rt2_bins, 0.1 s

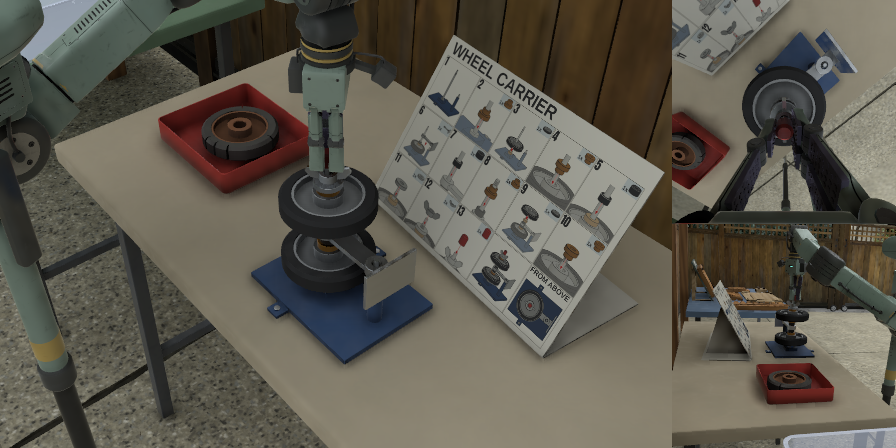R 390 -453 244, 0 0 -100, -91 -42 0, 18. Base. Camera -391 -926 915, 65 38 -66, 51 -86 0

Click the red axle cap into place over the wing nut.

0 128 128 125 128 128 128 255 128 128 128
